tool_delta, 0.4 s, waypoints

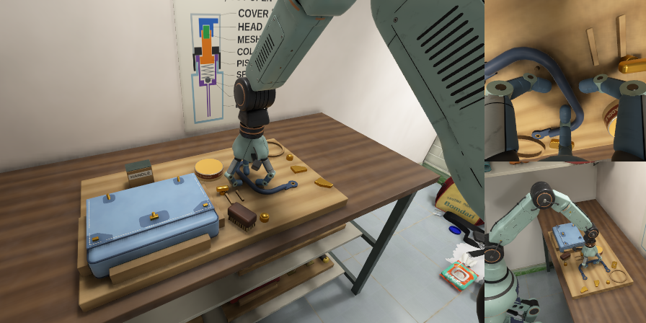R 35 434 551, 0 100 -1, -92 0 39, 44, tips 0 -30 132, 26 15 132, -26 15 132. Base. Camera 462, 2 56 83, 100 -4 0

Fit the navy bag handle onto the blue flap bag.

R500500500500500500491t500506500i496498500m504498500 B500500500
